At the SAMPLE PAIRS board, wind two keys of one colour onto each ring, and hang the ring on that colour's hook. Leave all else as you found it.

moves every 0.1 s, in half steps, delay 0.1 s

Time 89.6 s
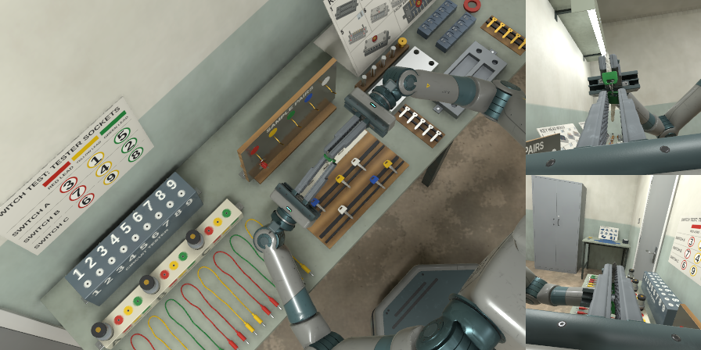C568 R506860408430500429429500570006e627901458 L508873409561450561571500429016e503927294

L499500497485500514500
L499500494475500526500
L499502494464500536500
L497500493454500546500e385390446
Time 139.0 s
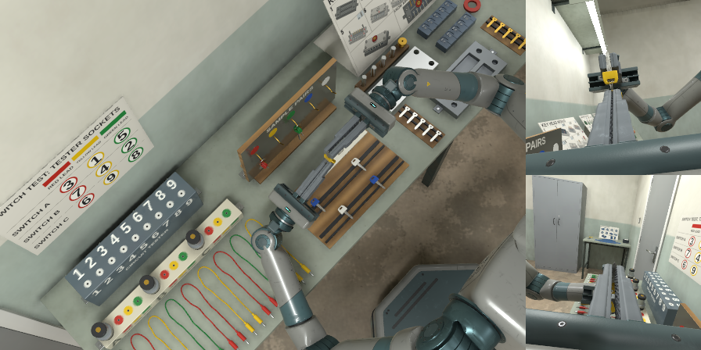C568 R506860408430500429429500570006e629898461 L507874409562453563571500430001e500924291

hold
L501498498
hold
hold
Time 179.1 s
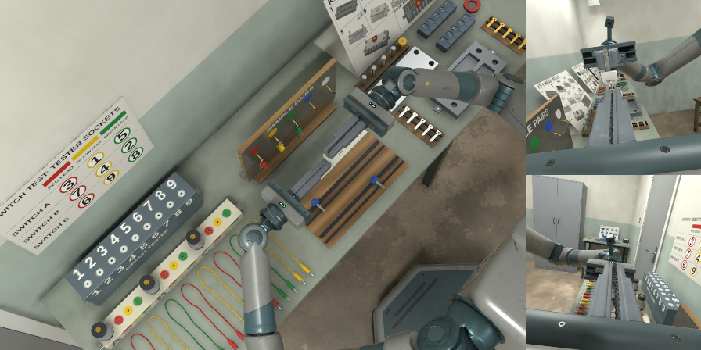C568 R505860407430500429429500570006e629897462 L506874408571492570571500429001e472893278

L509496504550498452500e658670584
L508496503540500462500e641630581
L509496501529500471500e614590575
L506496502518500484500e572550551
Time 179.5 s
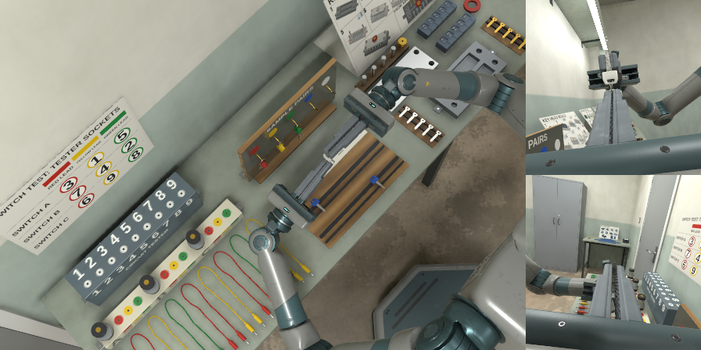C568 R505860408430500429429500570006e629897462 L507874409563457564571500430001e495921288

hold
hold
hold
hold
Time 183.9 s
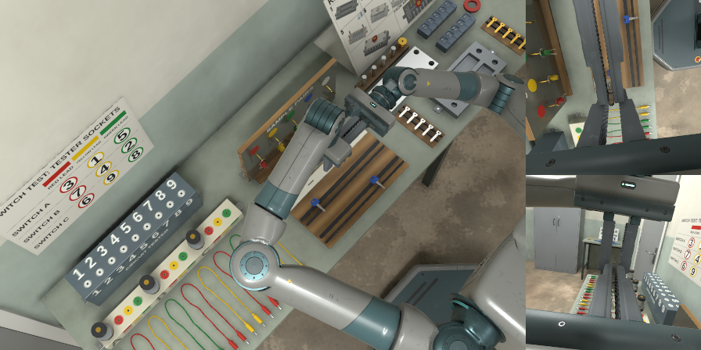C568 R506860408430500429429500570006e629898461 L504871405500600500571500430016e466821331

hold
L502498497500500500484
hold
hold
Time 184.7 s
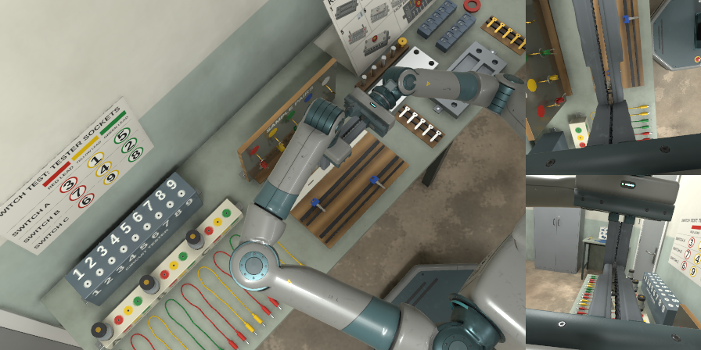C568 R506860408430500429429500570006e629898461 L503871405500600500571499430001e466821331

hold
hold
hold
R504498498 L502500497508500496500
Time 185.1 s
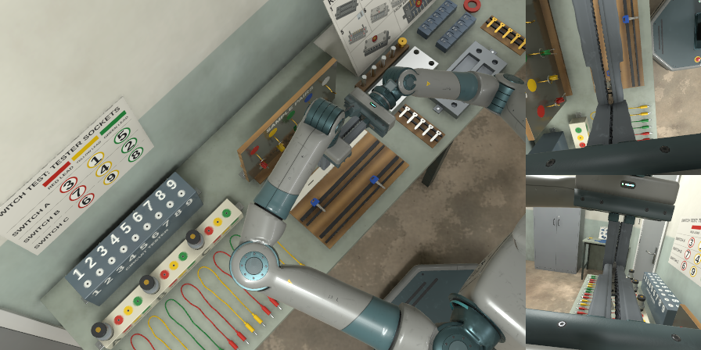C568 R506860408430500429429500570006e629898461 L504871405500600500571499430001e466821331

L502502497516500487500
R504500498 L502504497527500475500
L499506497538500463500
L501508498546500454500
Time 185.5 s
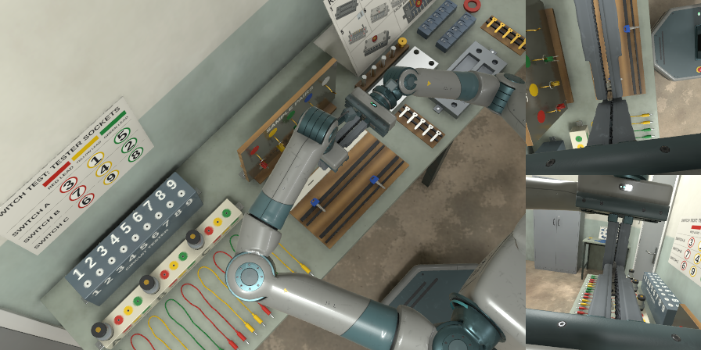C568 R506860408430500429429500570006e629898461 L504872405509599509571500430001e464824326

R499498497 L503508499554500449500
L504506501556500446500
L506506502559500446500
L508506503557500445500e500618379
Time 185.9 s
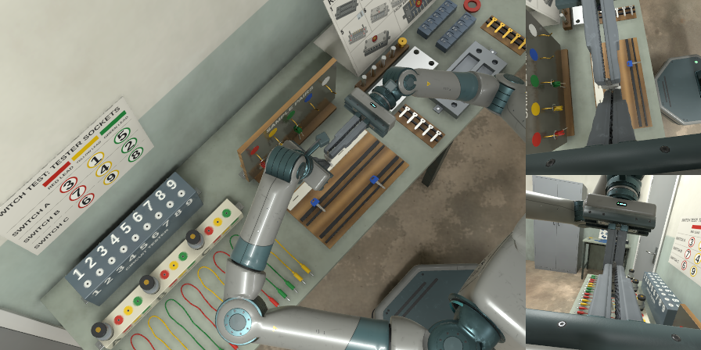C568 R506860408430500429429500570006e629898461 L504873406536586536571500430001e458840307

L508504506557500445500
L508504506557500445500
L508502506557500445500
L507502507557500445500
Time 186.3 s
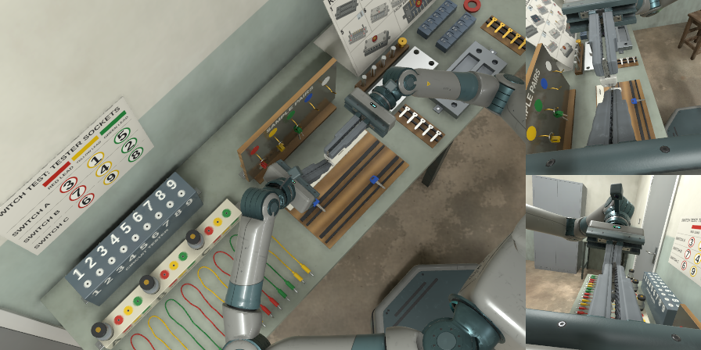C568 R506860408430500429429500570006e629898461 L505874406559555559571500429001e458859288

L509500508557498445500
L509500508557498445500
L509500508558498443500
L510498510560500444500e600668517
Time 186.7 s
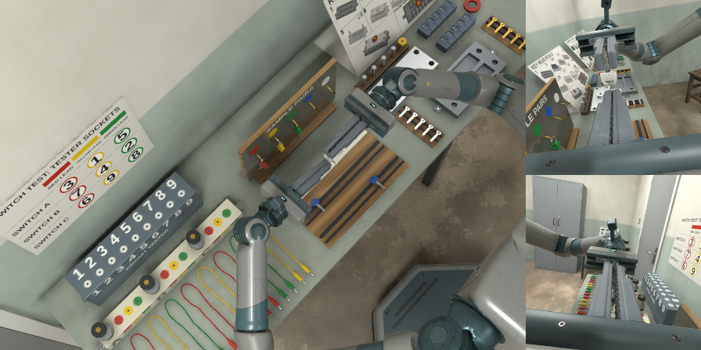C568 R506860408430500429429500570006e629898461 L506874408570515570571500429001e466882278

L512496508560500444500e619674542
L510496507555500448500e637670562
L508496506550500452500e649658580
L508496503539500461500e637626579
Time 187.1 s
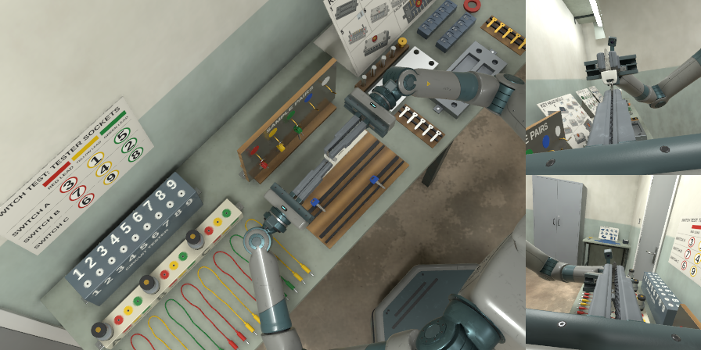C568 R506860408430500429429500570006e629898461 L507874409567467567571500429001e489915285

L508496503529500471500e613590569
L504498501517500482500e569552547
L503498499
hold
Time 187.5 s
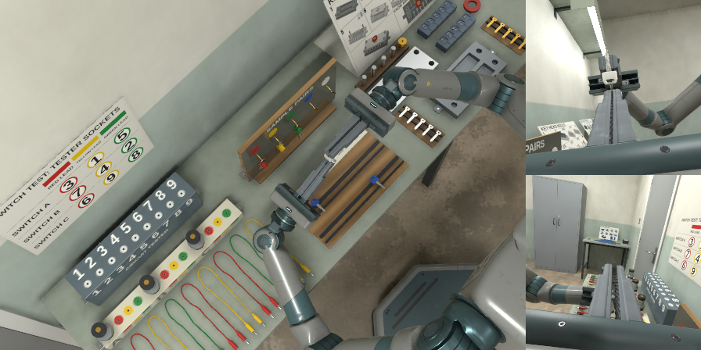C568 R506860408430500429429500570006e629898461 L508874409561450562571500430001e504927293

hold
hold
hold
L503498499500500500515
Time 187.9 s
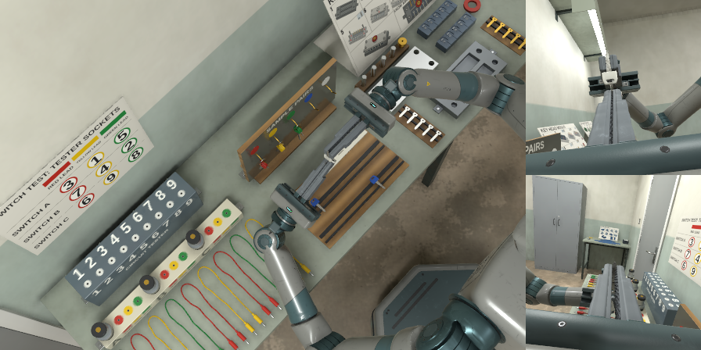C568 R506860408430500429429500570006e629898461 L508874409561450562571500430001e504927294

hold
hold
L502498497
L502498497497500505500
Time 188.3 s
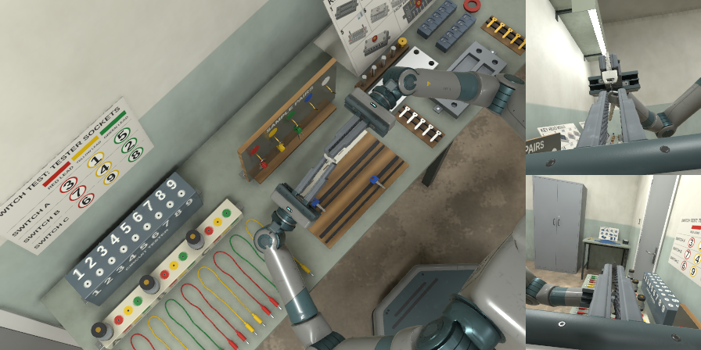C568 R506860408430500429429500570006e629898461 L508874409561450562571500430016e504927294

L501500496490500510500
L499500497481500521500
L499500494469500532500
L497500493457500541500
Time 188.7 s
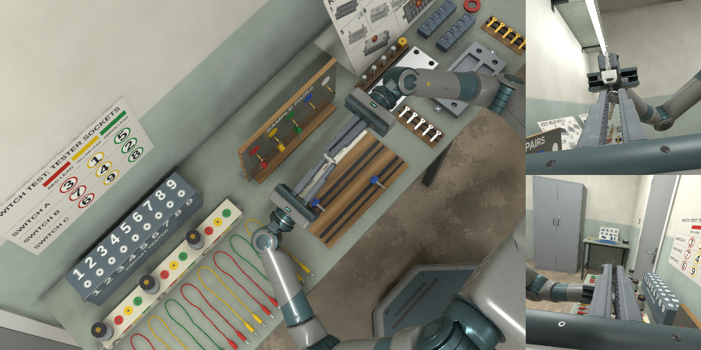C568 R506860408430500429429500570006e629898461 L508874409564458564571500429016e501925292

L496502492450500548500
L494502491445500552500e373360455
L494502491443500555500e378346470
L492500490443500555500e390340488
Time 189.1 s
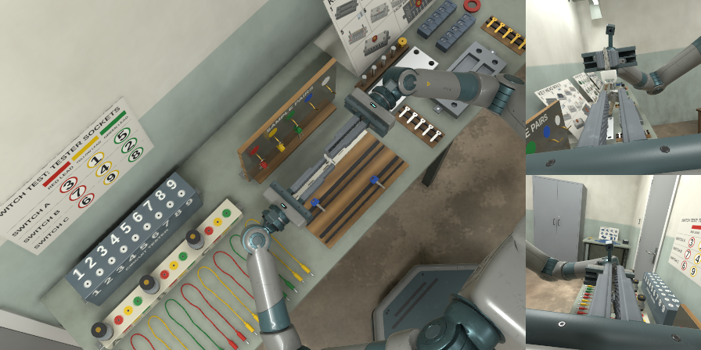C568 R506860408430500429429500570006e629898461 L507874408571495571571500429016e483909284

L493498488443500555500
L492496490443500555500
L492496490442500557500
L494494491442500557500
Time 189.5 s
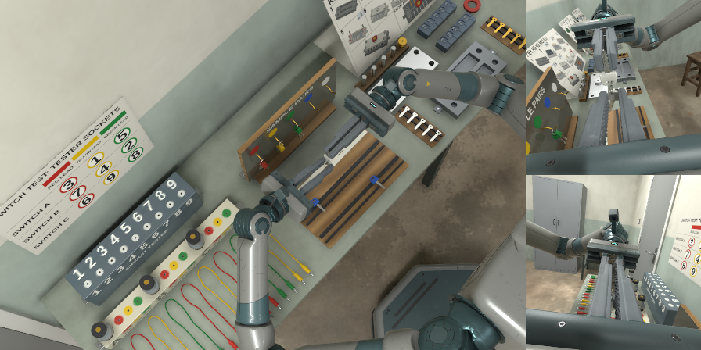C568 R506860408430500429429500570006e629898461 L506874407565539565571499429016e466883284

L493494493442498557500
L495492494445498557500
L495490494445498557500
L497488493443500555500
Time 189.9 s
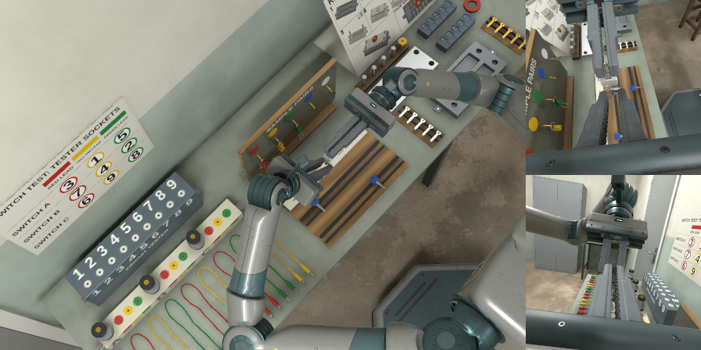C568 R506860408430500429429500570006e629898461 L504874406544579544571500430016e459857301

L497488493442500557500
L496488495444500554500
L499488494448500552500e531378618
L499488497456500543500e534378593
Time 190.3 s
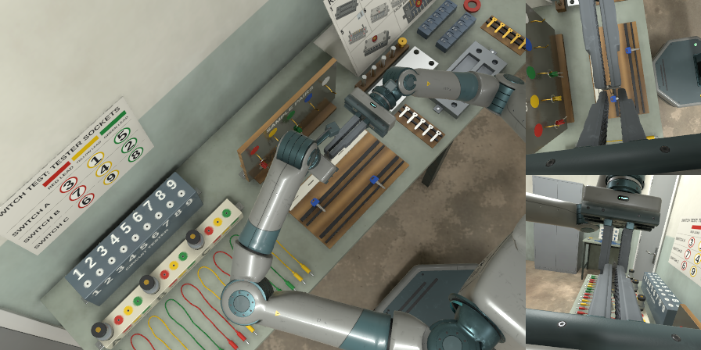C568 R506860408430500429429500570006e629898461 L504873405519596519571500430016e460843317

L501490496468500534500e532390567
L501492496478500521500e524424543
Le514458522
hold
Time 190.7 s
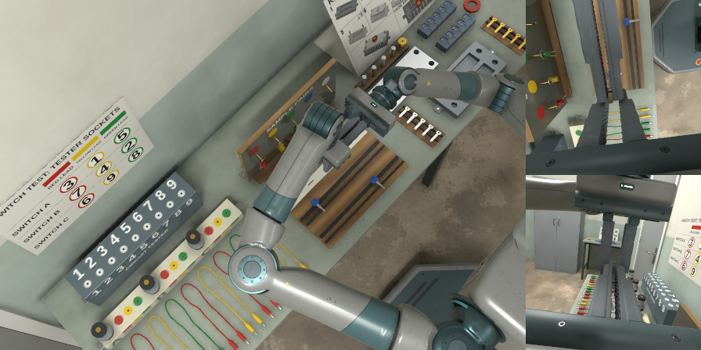C568 R506860408430500429429500570006e629898461 L504871405501600501571500430016e465825330

hold
hold
hold
L501498498500500500484
hold
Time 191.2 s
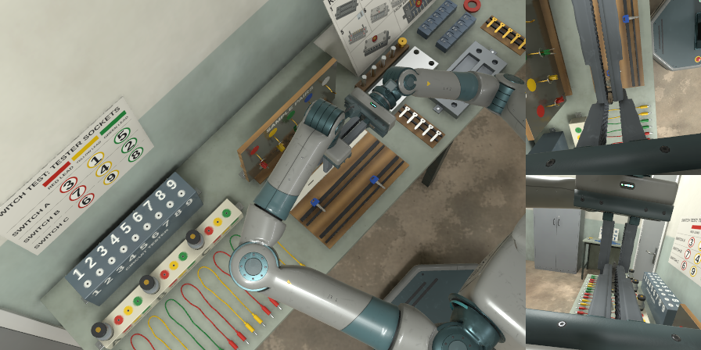C568 R506860408430500429429500570006e629898461 L503871405500600500571500430016e466822331

hold
hold
hold
hold
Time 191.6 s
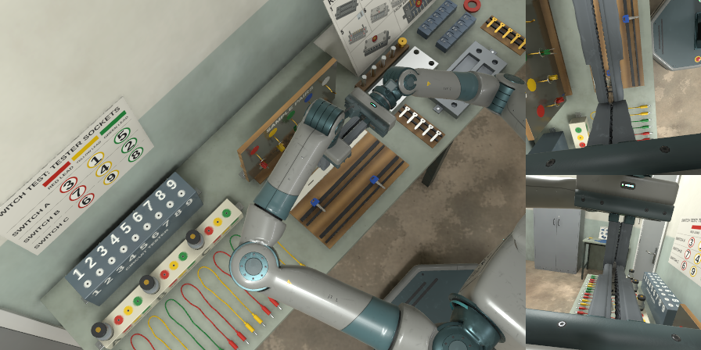C568 R506860408430500429429500570006e629898461 L503871405500600500571500430001e466822331

R504498501499500502500 L504500498506500495500
R506500502495500504500 L503502499516500487500
R508500503493500507500 L501506498527500475500
R506500502490500510500 L501508498539500464500
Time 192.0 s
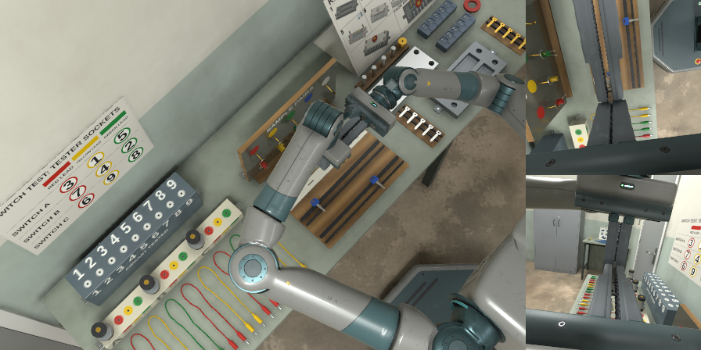C568 R506860408430499429429500570006e630899461 L504871405503600503571500430001e465823329

R506498502487500513500 L501508498548500455500
R505498503485500514500 L503508499554500449500
R507498504484500516500 L504508501556500446500
R508498506483500518500 L506508502557500445500
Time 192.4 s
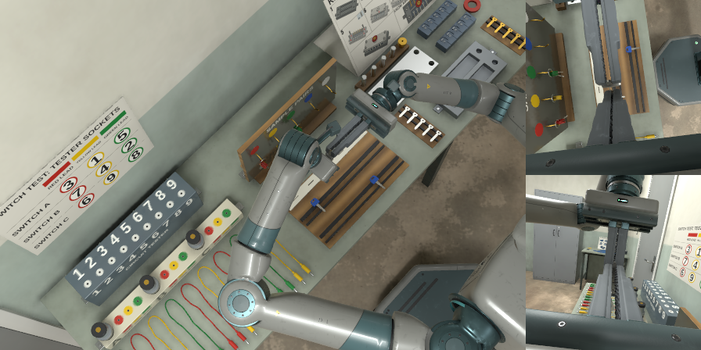C568 R507861409430490429429500570006e631905457 L504873406525593526571500430001e459836312

R510500507483500518500 L508508503557500445500
R510500507482500516500 L508506506557500445500e513620388
R510500507482500516500 L508504506557500445500
R510500507482500516500 L508504506557500445500
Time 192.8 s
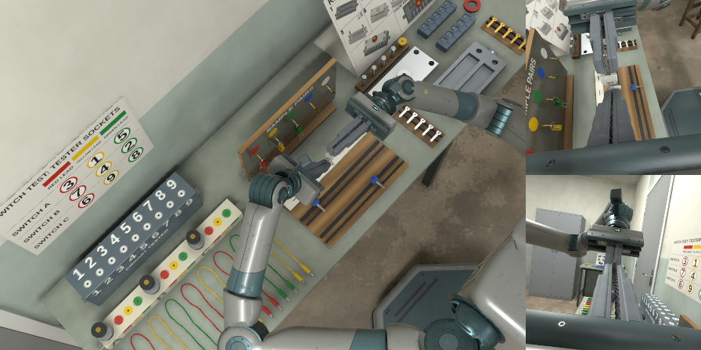C568 R508861410432477430429500570006e630913449 L505874406552568552571500429001e458856292

R508502506484500516500 L508502506557500445500
R508502506484500516500 L509502508557498445500
R508502506484500516500 L509500508557498445500
R510502507482500516500 L510500510557498445500
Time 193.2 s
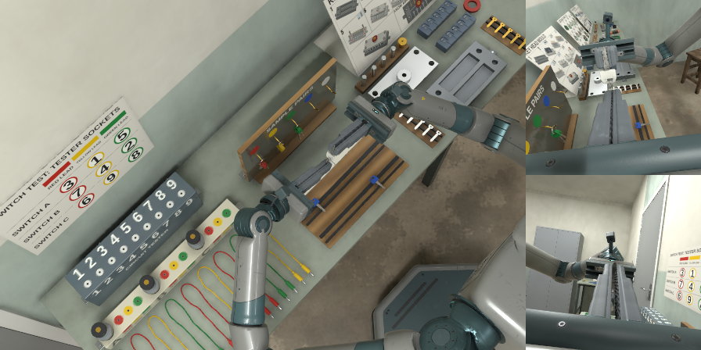C568 R509861411434465433429500570006e629920441 L506875407568530567570500429001e464877280

R508502506482500516500 L510496510559498446500
R508502506484500516500 L510496510559500446500
R508502506484500516500 L509494508555498448500e639668563
R508502506487502513500 L507494507550500452500e647652578
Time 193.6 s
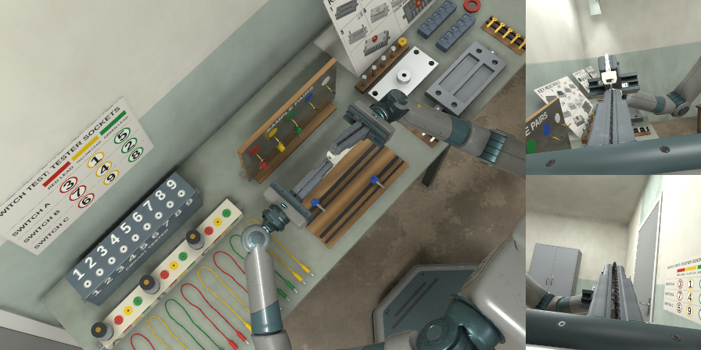C568 R510862412438453437429500570006e627926432 L507875409570487570571500429001e479903281

R507502504489500509500 L507496504539498461500e629618573
R506500502493500507500 L506496502529500471500e600580563
L504496501517500482500
R503500499498500503500
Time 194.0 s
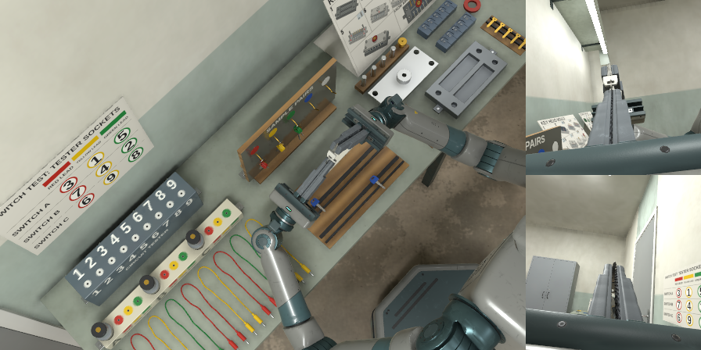C568 R511863413441445441429500570006e625930425 L508874410562453563571500430001e502926293

R503498499 L501498498
hold
hold
R503498499500500500514
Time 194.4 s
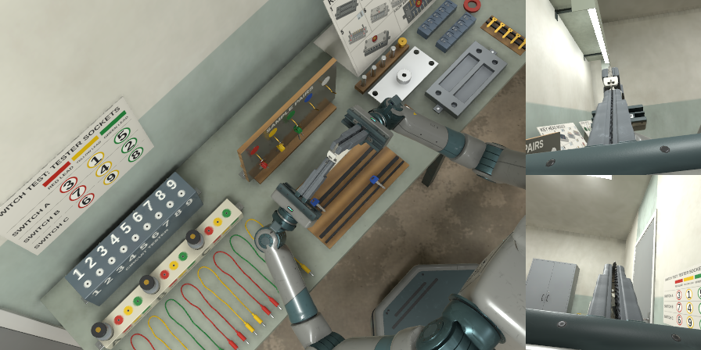C568 R511863413442444441429500570006e625930425 L508874410561450562571500430001e504927294

hold
hold
hold
hold
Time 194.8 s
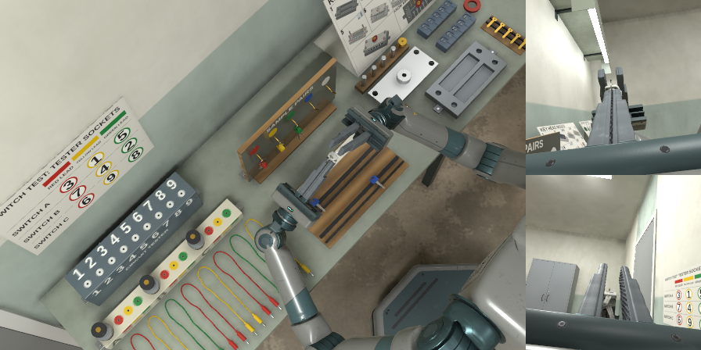C568 R511863413442444441429500570020e625930425 L508874410561450562571500430001e504927294

hold
R504500501
R515508510
R529522525503500499500 L503498499
R553540543512496501500e535494524 L506502509496498507500
R573554557523492501500e545480548 L512508518487498515500
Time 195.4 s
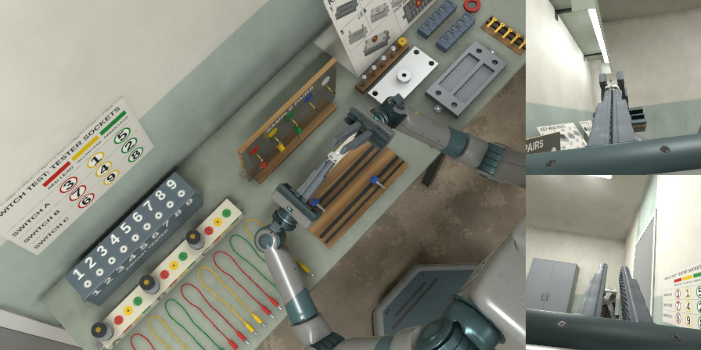C568 R514866416442445440429499570020e628930426 L508875410561451562571500430001e503927294

R593564566542484502500e549456581 L518518534475498526500
R604568568559478502500e547432609 L523528547465498537500
R610566565572472501500e539414621 L528534558457496546500
R611564564577470501500e531406618 L529540564451494551500
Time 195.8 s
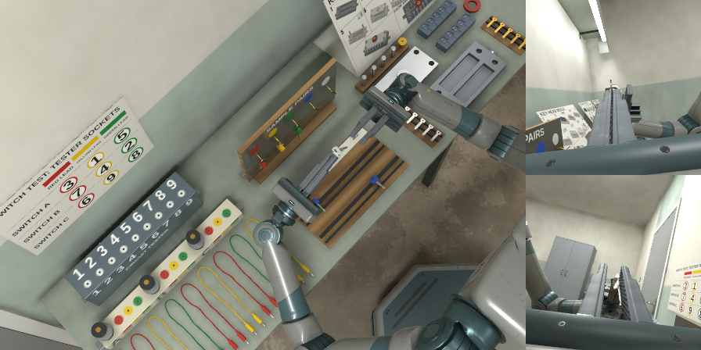C568 R530877426449464422422480560020e637922440 L512878417567473569572501430001e493919293

R608562561579470501500e523404608 L529542564448494554500
R605560562579470501500 L526544561447494556500
R602558560579470501500 L524544560446494558500
R598558559579470501500e525400580 L522542561446494558500
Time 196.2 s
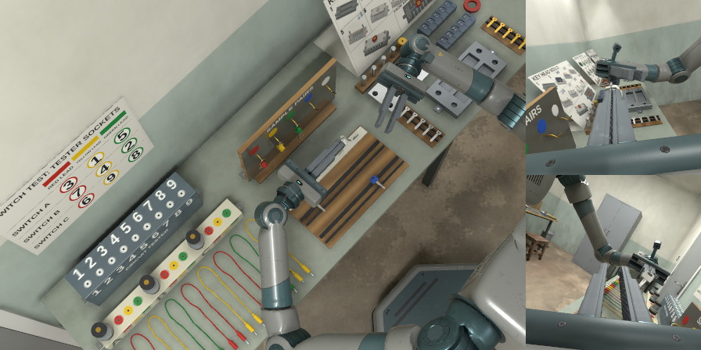C568 R547887437463502407415460533020e642907456 L517886428567514573573504432001e476900297

R593558556578470500500e537388581 L520542560446494558500
R588556552578470500500e550376580 L517540557446494558500
R581556548578470500500e556370574 L515540556446492558500
R577554543579470501500e550384558 L513538555446492558500
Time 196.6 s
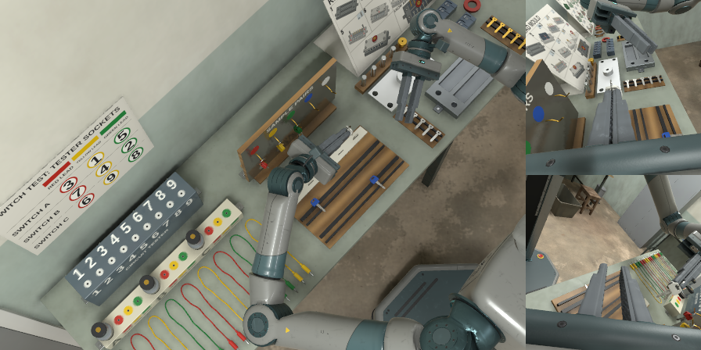C568 R561897445479543412412453498020e651888469 L520893438554555564573507432001e467878314

R567552536579470501500e542406541 L512536554446492558500
R560548529579470501500e537418530 L509534554446494558500
R548546518577472501500e526434522 L506532555446494558500
R538542509577472501500 L506532555446494558500
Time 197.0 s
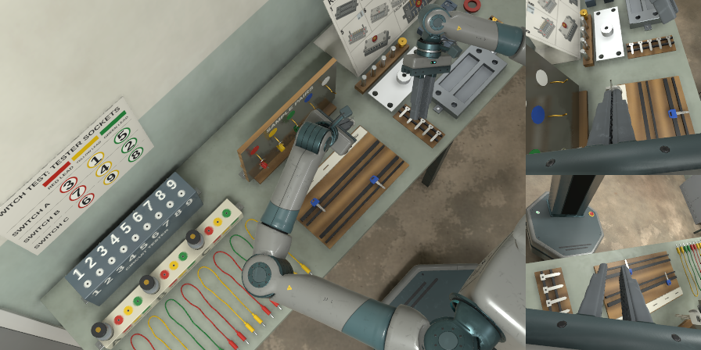C568 R571905450491574433414460468020e657876474 L522899446533582547573510432001e469864333

R527538499577472501500 L502530557446494558500
R520534492577472501500e490470510 L496530560450494556500
R514528490571472502500e482464512 L479528566459496547500
R510524490564476502500e476470510 L465526566469496535500
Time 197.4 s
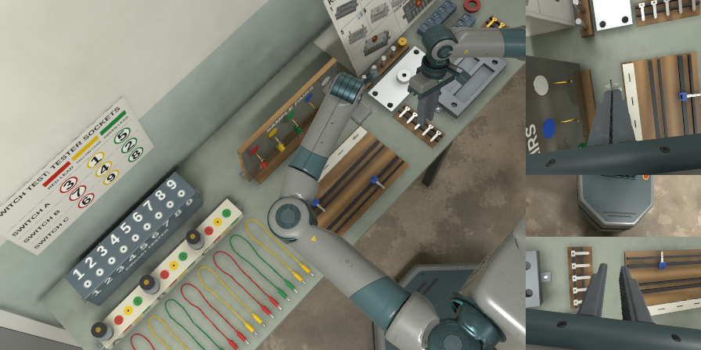C568 R576912450499597474423483438020e658867477 L521905458499598518571513431001e490845367

R507516490550480500500e474474509 L457522556482498519500
R504512491538486501500e478476507 L458516544
R503504492522492500500e488478507 L464512531499500504500
L469508527
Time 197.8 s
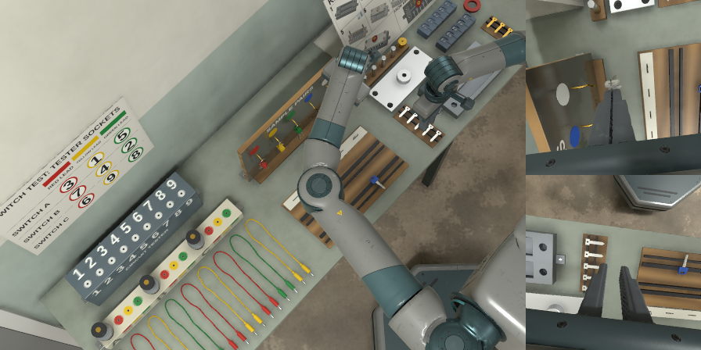C568 R577915450500600498429498429020e655864478 L515908466491599509571513430001e501843376

L474508524502500501500
R501498498 L477512523
L480518518
L484520513
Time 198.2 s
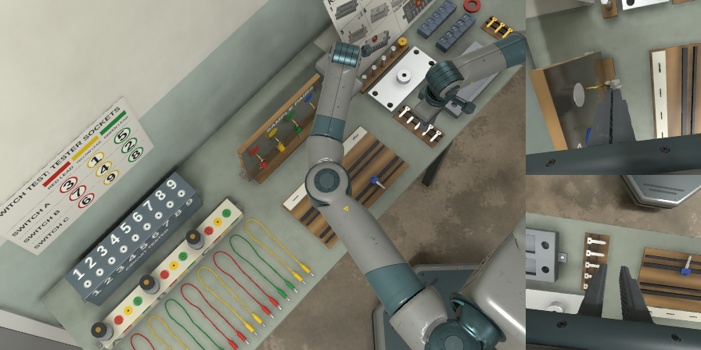C568 R577915450500600500430500429020e655862479 L511910471490599509571513430001e506843379

L489514505
L494506501
hold
hold
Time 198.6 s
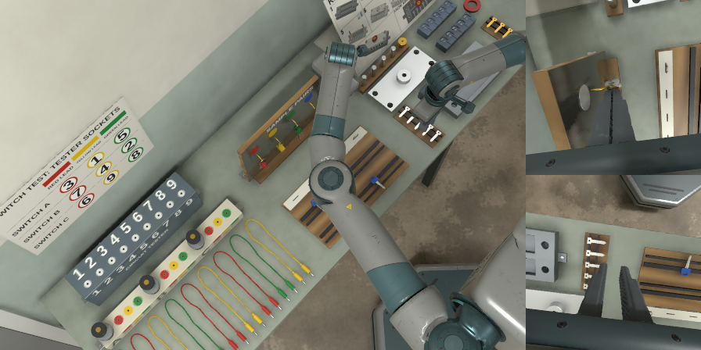C568 R577915449500600500430500429020e655862479 L509913473490599509571514430001e508845381

hold
hold
hold
R498498496
L499496494
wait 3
